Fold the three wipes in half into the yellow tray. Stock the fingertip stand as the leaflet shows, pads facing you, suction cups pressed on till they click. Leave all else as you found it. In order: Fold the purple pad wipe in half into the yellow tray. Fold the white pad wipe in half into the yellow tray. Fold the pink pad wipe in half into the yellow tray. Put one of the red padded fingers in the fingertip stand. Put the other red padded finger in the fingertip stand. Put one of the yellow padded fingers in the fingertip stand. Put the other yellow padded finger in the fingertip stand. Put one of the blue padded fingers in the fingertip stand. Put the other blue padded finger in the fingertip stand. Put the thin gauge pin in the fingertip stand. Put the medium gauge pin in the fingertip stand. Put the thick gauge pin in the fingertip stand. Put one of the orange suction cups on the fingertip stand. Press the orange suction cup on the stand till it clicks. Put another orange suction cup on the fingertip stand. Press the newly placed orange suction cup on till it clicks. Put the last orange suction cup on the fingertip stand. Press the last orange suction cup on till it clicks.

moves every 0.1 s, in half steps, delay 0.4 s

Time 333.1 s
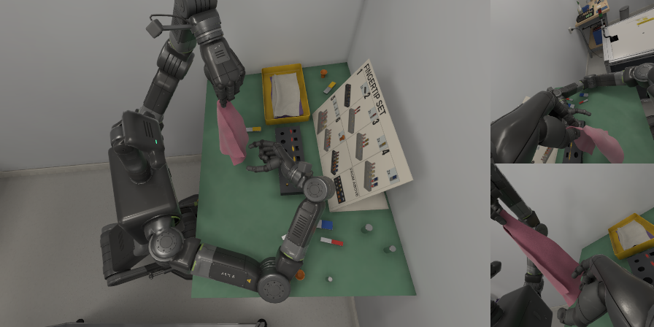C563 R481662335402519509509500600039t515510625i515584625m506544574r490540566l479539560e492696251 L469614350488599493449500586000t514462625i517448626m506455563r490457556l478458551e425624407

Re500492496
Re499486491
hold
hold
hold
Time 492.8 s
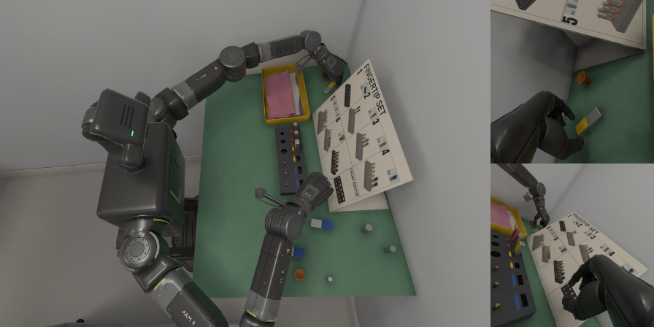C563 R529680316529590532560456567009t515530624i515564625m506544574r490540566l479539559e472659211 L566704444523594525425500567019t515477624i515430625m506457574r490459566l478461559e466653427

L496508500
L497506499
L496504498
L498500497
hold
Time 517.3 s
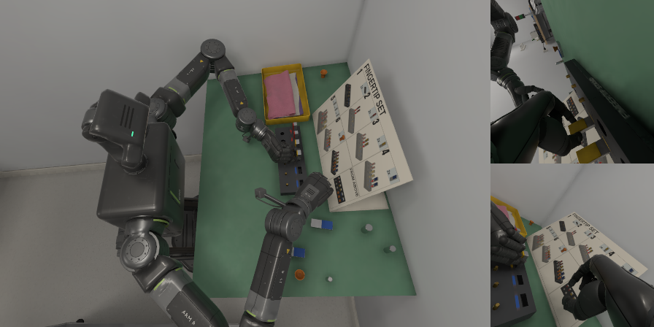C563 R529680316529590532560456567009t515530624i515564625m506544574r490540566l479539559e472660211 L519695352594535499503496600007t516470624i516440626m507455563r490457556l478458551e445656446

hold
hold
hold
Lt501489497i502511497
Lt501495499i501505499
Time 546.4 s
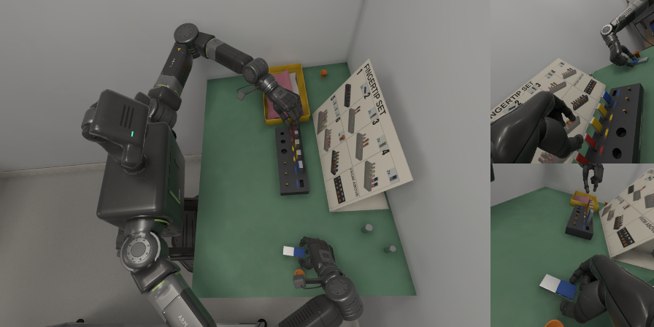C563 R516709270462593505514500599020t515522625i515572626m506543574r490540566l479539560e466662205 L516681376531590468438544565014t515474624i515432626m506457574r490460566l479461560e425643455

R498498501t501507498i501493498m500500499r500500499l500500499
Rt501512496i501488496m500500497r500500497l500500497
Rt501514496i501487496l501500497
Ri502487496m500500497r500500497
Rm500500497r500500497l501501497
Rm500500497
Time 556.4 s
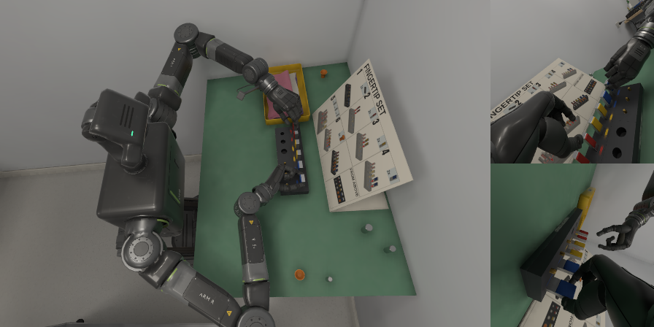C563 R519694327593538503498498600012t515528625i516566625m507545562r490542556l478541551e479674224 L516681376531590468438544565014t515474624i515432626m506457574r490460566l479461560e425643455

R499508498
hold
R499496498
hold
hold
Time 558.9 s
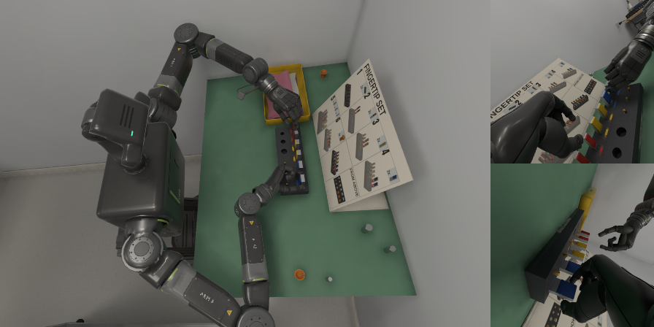C563 R519695328593538503498497600019t515523625i515571625m507543572r490540563l478540557e479675224 L516681377531590468438544565014t515474624i515432626m506457574r490460566l479461560e425643455

R496496498
R485492498 L499498503
R472486496 L501498506
R464480487502504503500l500499501 L503498512
R467474473502508508500 L504498519
R476472456504512514500 L507500524499502498500
R487470443506514518500 L508500525
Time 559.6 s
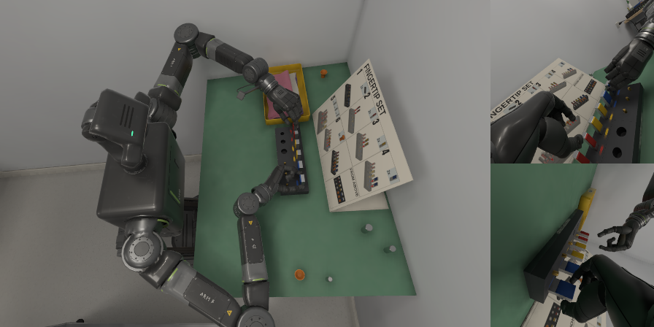C563 R517695327593538503498497600020t515523625i515571625m506544574r490540566l479540559e479675224 L516681377531590468438544565014t515474624i515432626m506457574r490460566l479461560e425643455

R496470435508518521500 L508502525499502498500
R500472434507518524500 L508500525499502498500
R504476432507518524500e468460454 L509502527
R507478433507518524500e464460452 L510502529499502498500
R513484432506518522500e461466454 L511502531
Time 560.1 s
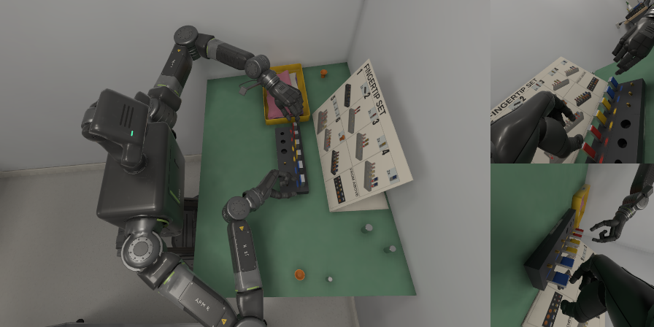C563 R512689318589546497506494600020t515523625i515571625m506544574r490540566l479539560e477672219 L518681382531589467439545565014t515474624i515432626m506457574r490460566l479461560e424646455

R517492431507520524500 L510500532499502498500
R521496434507518524500 L510500532
R523498433509518523500 L510502532497502499500
R524498435508518521500 L509502530497504499500
R524500435506518522500 L509502530
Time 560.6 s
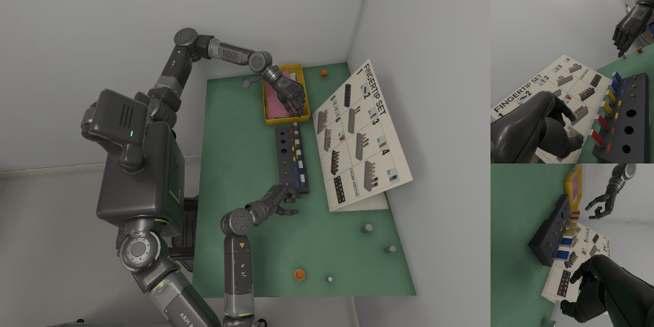C563 R513685302577563488522492597020t515523625i515571625m506544574r490540566l479539560e468663208 L520682389532589466440546565014t515474624i515432626m506457574r490460566l479461560e423649456

R526500434506518522500 L510500532
R526500434507518524500 L510500532499502498500
R525500432507520524500 L510500532
R524500435506518522500 L509502530499502498500
R524504435507516519500 L510500529
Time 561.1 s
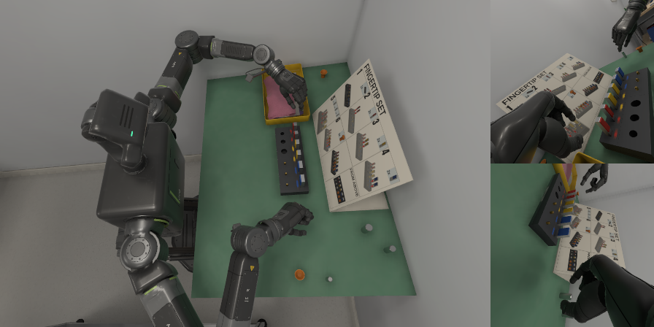C563 R519686286561577482538492592020t515523625i515571625m506544574r490540566l479539560e459659199 L523683397531588464442548566014t515474624i515432626m506457574r490460566l479461560e422651456

R525506436506514518500 L509502527499502498500
R522510440505514516500 L508500525e508496498
R521512446503512512500 L506500522
R520512451503508510500 L505498520500502500500
R518512456502506508500 L503500517
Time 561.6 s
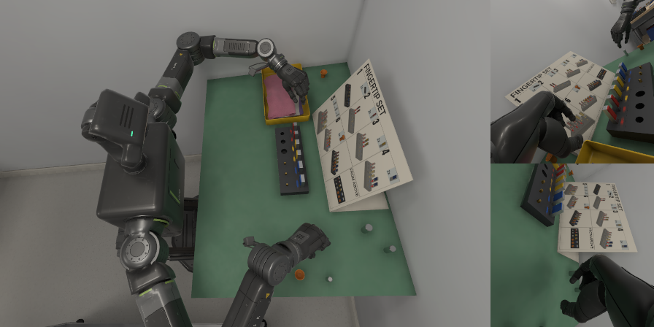C563 R525687270543588479553495585020t515523625i515571625m506544574r490540566l479539560e452658195 L526684405532587463443549566014t515474624i515432626m506457574r490460566l479461560e423652456

R516510460502506508500 L505500516
R513510467501506506500 L504500514
R510506471503506505500 L503498512499500498500
R508506474502504503500 L501498509e504512500
R508504479502502503500e496494498 L501498509
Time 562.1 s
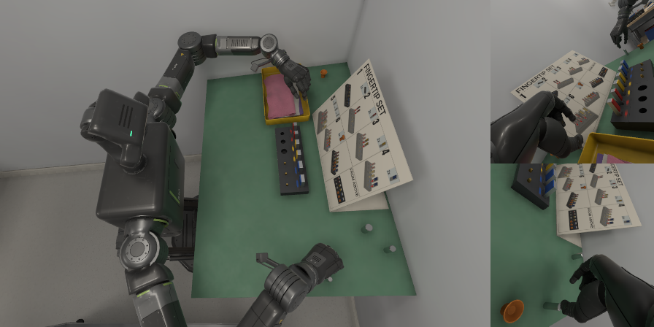C563 R530691258532592478559498580020t515523625i515571625m506544574r490540566l479539560e448657193 L527684410531587462445549567014t515474624i515432626m506457574r490460566l479461560e425652456

R506504483499502503500
L499496503500502500500
R500500496
hold
hold
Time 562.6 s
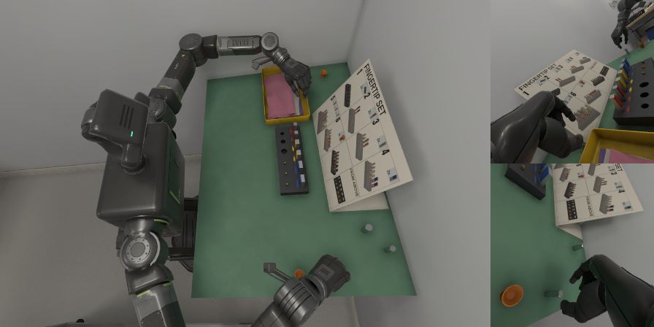C563 R532693252527594479562499578020t515523625i515571625m506544574r490540566l479539560e447658192 L528684413532587461445550567014t515474624i515432626m506457574r490460566l479461560e425654455

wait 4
R497498502
hold
hold
R499498498
hold
R499500498t500505500i500495500
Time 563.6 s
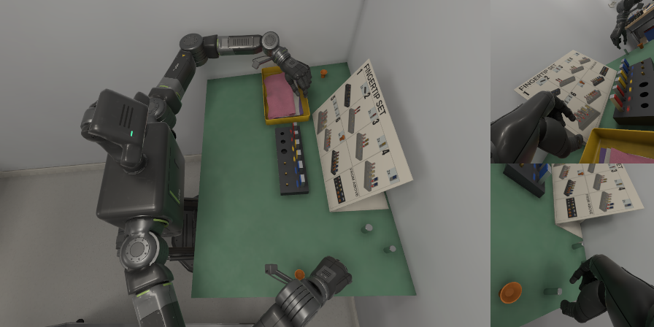C563 R533693251527594478563500578020t515523625i515571625m506544574r490540566l479539560e447657192 L528684413531587461445550567014t515474624i515432626m506457574r490460566l479461560e426654455

R497506499t500506499i500496499r500500499l500500499
R497512499t500503500i500498500r500501500l500501500
R497516499t500502500i500498500
R500516500503500501500t501506499i501494499m500500498r500500499l500500499
R499516498t500501500i500499500m501500500r500499500l501500500
R499516498t500498500m500500501
R499514498i499502501r500500501l500500501
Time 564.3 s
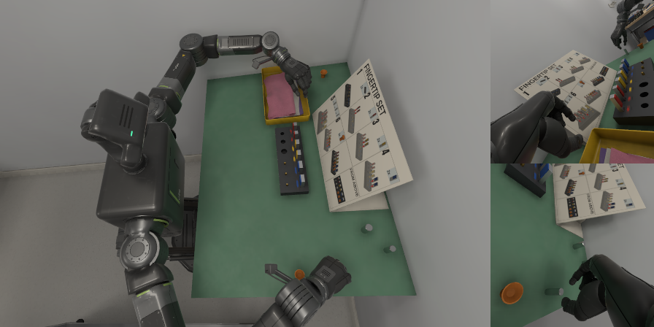C563 R533694251527594478563500578013t515527624i515568625m506544574r490540566l479539559e447657192 L528684413531587461445550567014t515474624i515432626m506457574r490460566l479461560e426654455

R498510501
R498508501
R498508501
R499506498
R499504498
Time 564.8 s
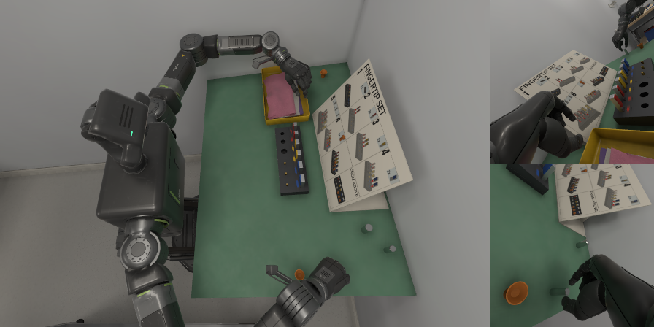C563 R533699251526594479563500578012t515528624i515567625m506544574r490540566l479539560e446658192 L528684413531587461445550567014t515474624i515432626m506457574r490460566l479461560e426654455

hold
hold
hold
Rt500503500i500496500
Rt500505500i501494500
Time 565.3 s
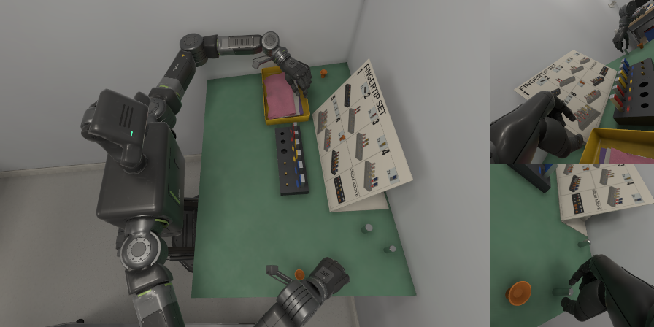C563 R533701251526594479563500578013t515527624i515567626m506544574r490540566l478539560e446659192 L528684413531587461445550567014t515474624i515432626m506457574r490460566l479461560e426654455

Rt500505500i501493500
Rt500504500i501493500
Rt500504500i501494500
Rt500502500i500498499
Rt500504499i500494498m500500499r500500499l500500499
Rt500509497i501489496m500500497r500500497l501500497
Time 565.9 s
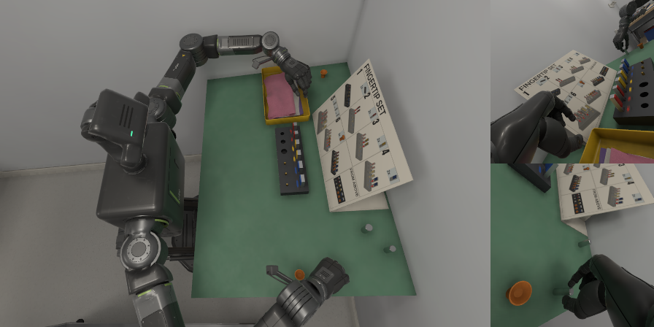C563 R533701251527594479563500578006t515531624i516561626m506544574r490540566l478539560e446659192 L528684413531587461445550567014t515474624i515432626m506457574r490460566l479461560e426654455

Rt501513495i502486495
Rm500500497r500500497l501500497
Rt501513496m500500497r500500497
Rm500500497r500500497l500500498
Rm500500497r500500497l500500498
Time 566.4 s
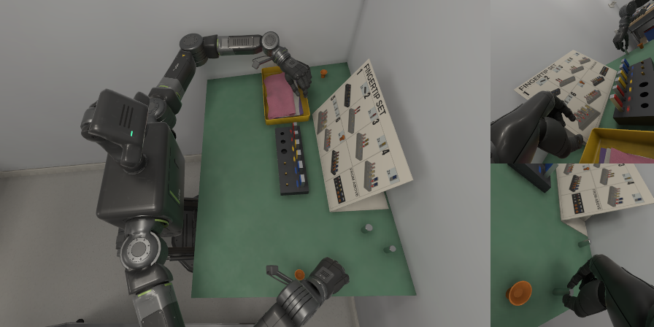C563 R533701251527594479563500578003t515533624i516557626m506544573r490540565l479539559e446659192 L528684413531587461445550567014t515474624i515432626m506457574r490460566l479461560e426654455

hold
Rm500500497r500501497l500501498
hold
Rm500500497l500501498
Rm500500497r499501498
hold
Rm500501498r500501499l500501499
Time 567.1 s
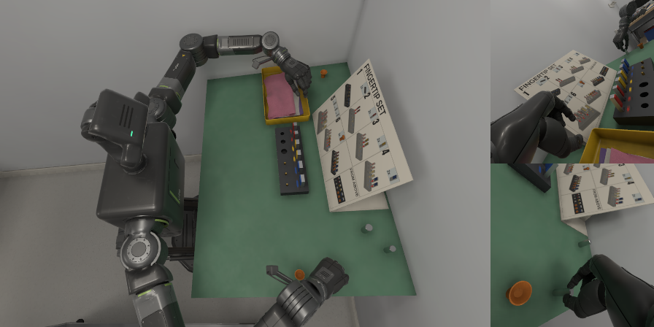C563 R533701251527594479563500578002t515533624i516557625m506544567r490540558l479540553e446659192 L528684413531587461445550567014t515474624i515432626m506457574r490460566l479461560e426654455

hold
Rr500502499
R497488499
R497472499
R497452502
R497440507
R492442521
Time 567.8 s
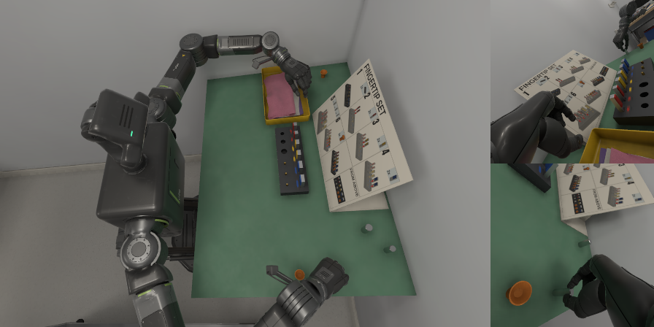C563 R533701251526594479563500578003t515533624i516557625m506545563r490543556l478542551e446659192 L528684413531587461445550567014t515474624i515432626m506457574r490460566l479461560e426654455

R482450541
R475466559
R472480570
R470490574
R468494575e536494521
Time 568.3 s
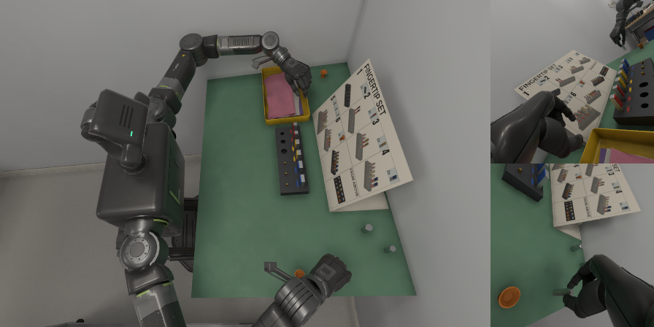C563 R532690254527594479563499578003t515533624i516557625m506545563r490543556l478542551e448657192 L528684413531587461445550567014t515474624i515432626m506457574r490460566l479461560e426654455

R470494574
R470496574502500499500
R470496574
R468496575
R470494574
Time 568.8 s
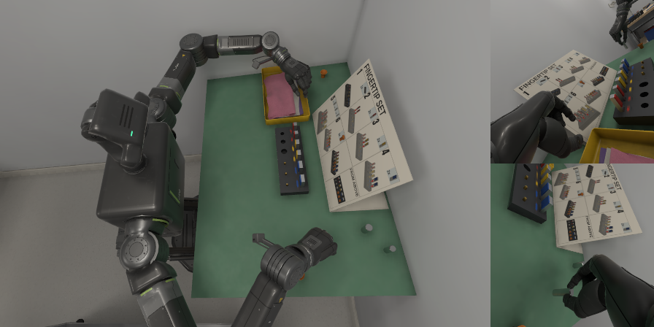C563 R525686271527594479563499578003t515533624i516557625m506545563r490543556l478542551e455656197 L528684413531587461445550567014t515474624i515432626m506457574r490460566l479461560e426654455

R470494574
R468494575e551490546
R468496575501500497500
R470496574
R471496573
